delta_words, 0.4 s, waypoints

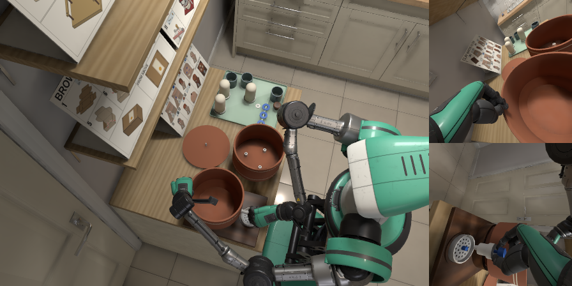R 144 1412 386, -39 74 55, -82 0 -57, 4, tips 18 34 123, 18 60 124, 7 45 63, -10 43 56, -22 42 51. L -102 1342 436, 0 100 1, 9 1 -100, 0, tips 16 -55 119, 25 -51 126, 6 -46 123, -10 -41 62, -22 -40 57. Base. Camera 1556, 0 90 43, 100 0 0

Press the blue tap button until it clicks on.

R right 1 down 1 near 2 tipaway 0 open 2t500499500i500502500m500500500r500500500l501499501 L left 2 near 2 tipaway 0t499506503i497506498m499498501l501500499 B500500500
